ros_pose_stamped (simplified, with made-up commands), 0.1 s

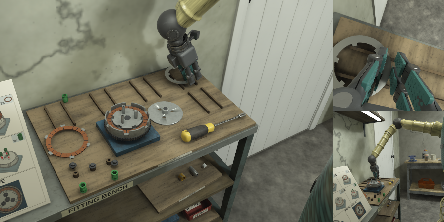R 795 -337 48, -4 -43 -90, -99 12 -1, 17. Base. Camera 105 406 747, 56 -52 -65, -64 -77 6
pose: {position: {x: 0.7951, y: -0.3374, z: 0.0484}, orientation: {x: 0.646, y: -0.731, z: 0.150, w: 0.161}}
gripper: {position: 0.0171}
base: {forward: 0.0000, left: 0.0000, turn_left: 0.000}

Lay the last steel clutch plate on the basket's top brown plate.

pose: {position: {x: 0.7876, y: -0.3170, z: 0.0659}, orientation: {x: 0.647, y: -0.730, z: 0.144, w: 0.165}}
gripper: {position: 0.0105}
base: {forward: -0.0001, left: 0.0000, turn_left: 0.000}
